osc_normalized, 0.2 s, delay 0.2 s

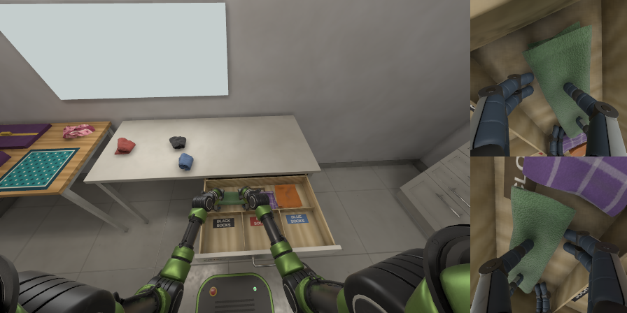R 548 -72 702, 19 14 -97, -88 -41 -23, 46, tips 0 -32 145, 12 31 147, -12 31 147. L 548 65 701, 18 -15 -97, 87 -44 23, 47, tips 0 33 146, 12 -31 147, -12 -31 147. Base. Head -3 49. Camera 111 -4 1606, 66 -3 -75, -5 -100 0

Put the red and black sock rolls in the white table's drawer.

[0.000, 0.000, 0.000, 0.000, 0.000, 0.000, 0.27, 0.000, 0.000, 0.000, 0.000, 0.000, 0.000, 0.000, 0.000, 0.000, 0.000, 0.000, 0.000, 0.000, 0.000, 0.000, 0.25, 0.000, 0.000, 0.000, 0.000, 0.000, 0.000, 0.000, 0.000, 0.000, 0.000, 0.000, 0.000, 0.000, 0.000]
